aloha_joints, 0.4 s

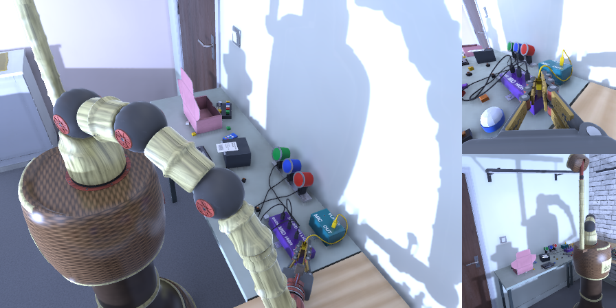R joints 56 79 24 53 75 87 22, 576 -331 68, 68 72 -15, 72 -69 2, 11. Torso joints 412. Base. Camera 92 -829 992, 31 71 -63, 92 -40 1
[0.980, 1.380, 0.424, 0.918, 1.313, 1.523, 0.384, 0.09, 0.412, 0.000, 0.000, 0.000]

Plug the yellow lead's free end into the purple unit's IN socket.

[0.981, 1.387, 0.421, 0.913, 1.312, 1.524, 0.389, 0.19, 0.412, 0.000, 0.000, 0.000]
